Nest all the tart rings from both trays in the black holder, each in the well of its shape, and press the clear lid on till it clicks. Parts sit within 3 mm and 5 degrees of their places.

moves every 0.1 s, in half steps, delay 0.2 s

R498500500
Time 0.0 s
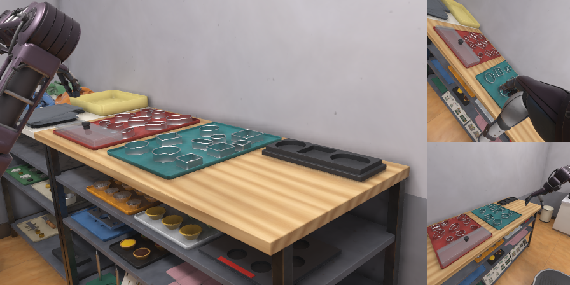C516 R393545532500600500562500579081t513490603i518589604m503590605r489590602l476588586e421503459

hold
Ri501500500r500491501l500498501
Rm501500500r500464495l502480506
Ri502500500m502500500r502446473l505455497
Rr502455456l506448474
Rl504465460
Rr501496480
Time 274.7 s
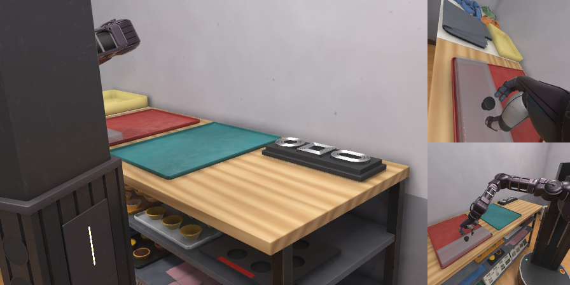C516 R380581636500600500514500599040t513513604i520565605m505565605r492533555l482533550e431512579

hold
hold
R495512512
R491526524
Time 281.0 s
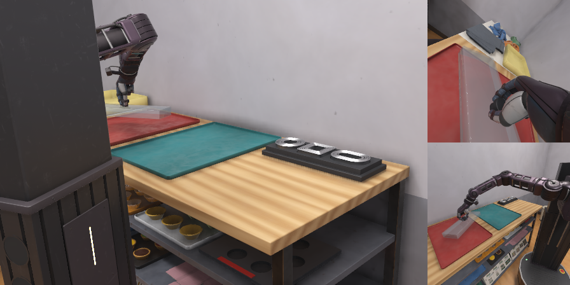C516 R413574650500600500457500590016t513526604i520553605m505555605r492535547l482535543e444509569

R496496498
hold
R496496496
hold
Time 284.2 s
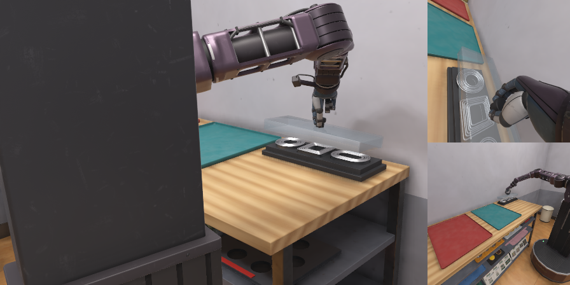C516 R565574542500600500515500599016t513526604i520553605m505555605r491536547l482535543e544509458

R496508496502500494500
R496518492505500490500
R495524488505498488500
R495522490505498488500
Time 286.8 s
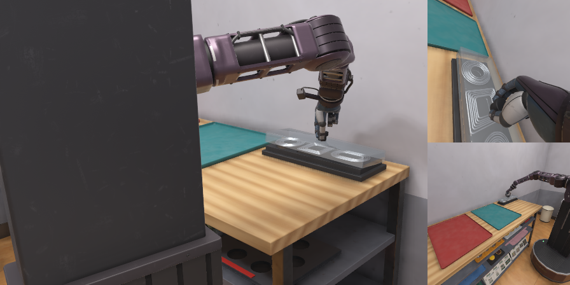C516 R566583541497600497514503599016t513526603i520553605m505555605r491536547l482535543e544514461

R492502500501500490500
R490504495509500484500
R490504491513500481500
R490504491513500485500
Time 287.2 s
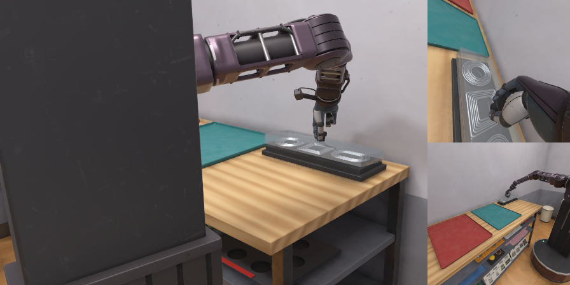C516 R565585542502600498514501599016t512526603i520553605m505555605r491536547l482535543e544512461

R492504494509500490500
hold
R498498500502500498500
hold
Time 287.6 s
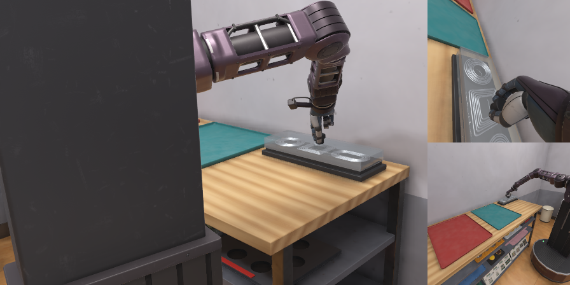C516 R564586541510599504514494599016t513526603i520553605m505555605r491536547l482535543e543508461

hold
hold
R496504498
R496512498
R496516498
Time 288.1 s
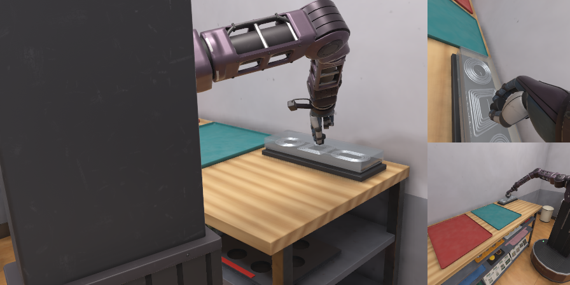C516 R564586541510599505514494599016t513526603i520553605m505555605r491536547l482535543e543508461

R496514500
R496514500
R496520500
R496522500
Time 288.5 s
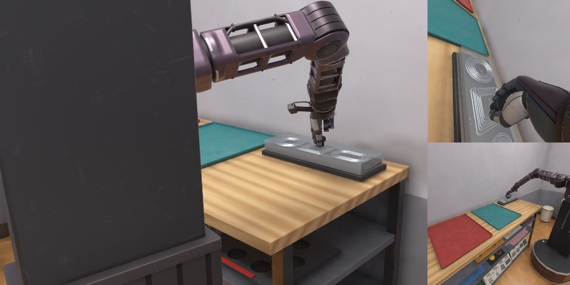C516 R564588541510599505514493599016t512526603i520553605m505556605r491536547l482535543e543509462

R496524502m500493498
R496524502
hold
hold
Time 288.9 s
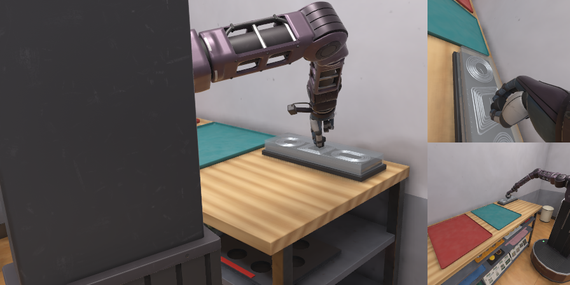C516 R564588541510599506514493599016t512527602i520553605m505557605r491536547l482535543e543509462

R498518502
R498510502
R498504502
R496498502
R496494500
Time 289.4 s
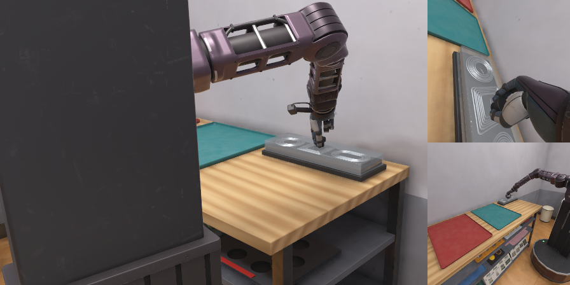C516 R564588541510599505514494599016t512526603i520553605m506556605r491536547l482535543e543509462

R496490500
hold
hold
hold
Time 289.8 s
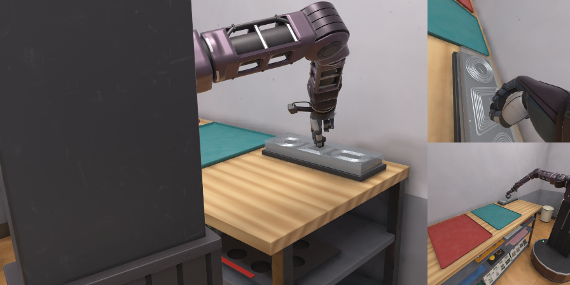C516 R564588541510599505514494599016t513525603i520553605m506555605r491536547l482535543e543509461

R496496500t500505499i500499500m500497499
R496498500t500501500i500499500m500500499
Rt500498500i500502500m500502500
R496494500t500496500i500504500m500504500
R496474500t500490500i500511500m500510500r500500501l500500501
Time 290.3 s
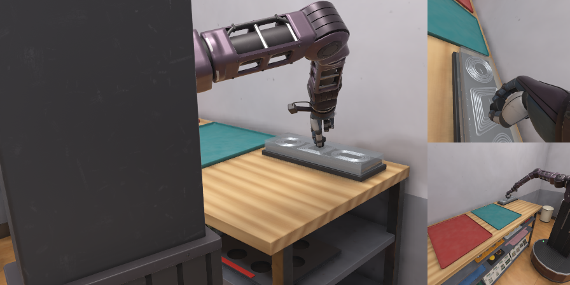C516 R564588541510599505514494599019t513524604i520553605m506557605r491536547l482535543e543509462

R494446498t500488500i500513500m500510500r500498505l500499503
R488420491t500489500i500512500m499508499r500499504
R481408481t500496500i500504500m500502500r501498504l501498505
R466416464m500499500r500499504
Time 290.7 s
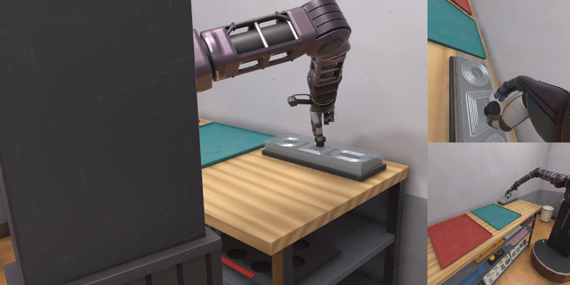C516 R563576540510599505514493599044t513511604i520567605m505567605r491534551l482534546e543505458

R451430447t500502500i500498500r500500504
R443450441
R449468447r500500502l500500501
R466486468
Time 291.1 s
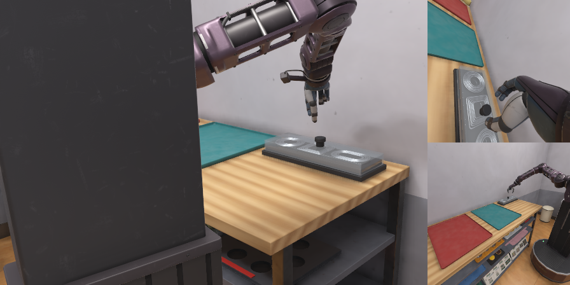C516 R555564531511599505514493599041t513513604i520566605m506566605r492534555l482533549e541492447

R485496487
hold
hold
hold
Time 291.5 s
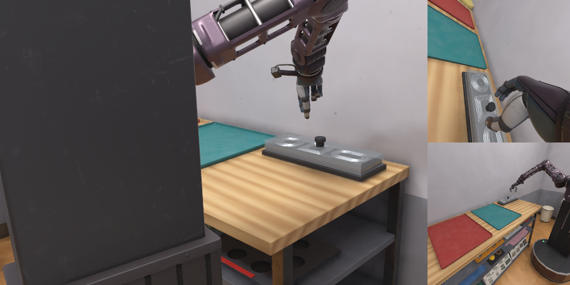C516 R553562528510599505514493599041t513513604i520566605m506566605r492533556l482533550e540488444

hold
hold
R496500500
hold
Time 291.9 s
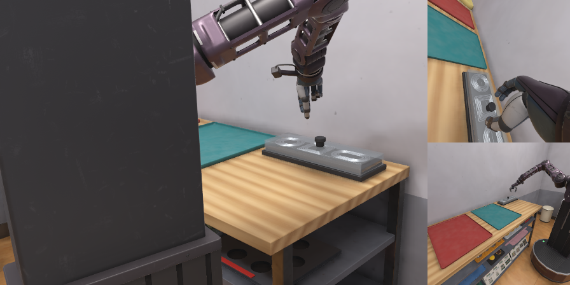C516 R553563528510599505514494599041t513513604i520566605m506566605r492533556l482533550e540488444

hold
hold
hold
hold
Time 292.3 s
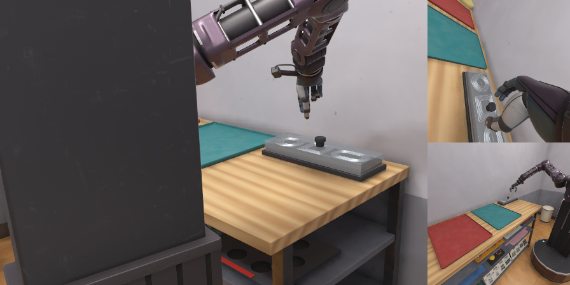C516 R553563528510599505514494599041t513513604i520566605m506566605r492533556l482533550e540488444

done
